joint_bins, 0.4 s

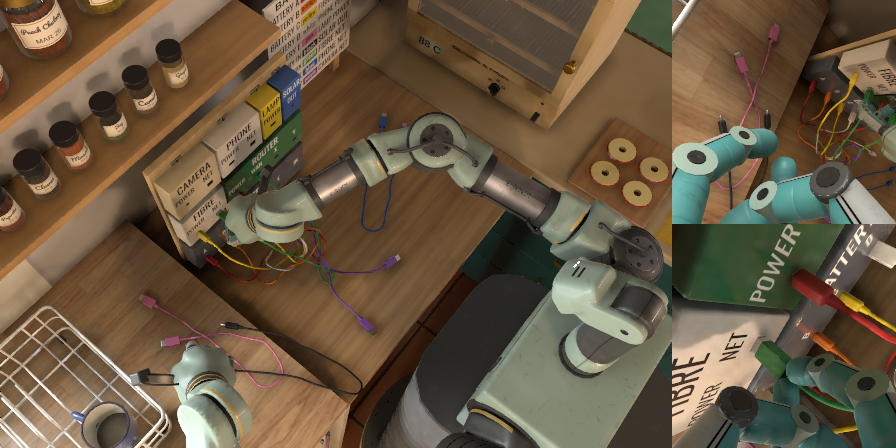R joints 105 -6 -112 68 -126 76 61, 661 95 174, 59 0 -81, -81 1 -59, 16, tips 0 27 100, 8 6 146, -8 6 146. L joints 129 77 -108 121 -108 77 0, 485 339 298, 59 -27 -77, 70 -32 64, 20, tips 0 -28 100, 12 -7 146, -11 -7 146. Torso joints 384. Base. Camera 148 435 1333, 27 -36 -89, -77 -64 2

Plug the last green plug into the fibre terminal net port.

124 124 130 107 134 125 112 11 128 129 130 128 127 128 128 128 128 127 127 128 127 128 127 128 37 128 127 129 128 128 128 128 128 128 128 128 128 128
